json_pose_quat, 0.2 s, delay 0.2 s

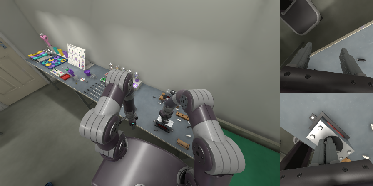R 415 -16 129, -1 0 -100, 71 -71 -1, 8. L 272 210 128, 0 0 -100, 76 65 0, 70. Base. Camera 13 31 867, 60 26 -76, 39 -92 0
{"right": {"position": [0.415, -0.016, 0.129], "rotation": [0.001, -0.924, -0.383, 0.006], "gripper": 0.008}, "left": {"position": [0.272, 0.210, 0.128], "rotation": [0.002, 0.416, 0.910, -0.001], "gripper": 0.070}, "base": [0.000, 0.000, 0.000]}

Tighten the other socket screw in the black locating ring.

{"right": {"position": [0.415, -0.016, 0.128], "rotation": [0.000, -0.879, -0.477, 0.006], "gripper": 0.019}, "left": {"position": [0.272, 0.210, 0.129]}}
